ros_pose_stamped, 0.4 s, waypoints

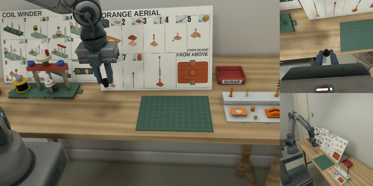R 297 -259 150, 7 -2 -100, -2 -100 2, 23. Camera -341 -481 572, 79 15 -59, 12 -99 -9
pose: {position: {x: 0.2971, y: -0.2588, z: 0.1500}, orientation: {x: 0.999, y: -0.010, z: 0.033, w: 0.011}}
gripper: {position: 0.0228}

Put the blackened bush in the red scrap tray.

pose: {position: {x: 0.3038, y: -0.3754, z: 0.2093}, orientation: {x: 0.977, y: -0.062, z: 0.202, w: 0.037}}
gripper: {position: 0.0000}
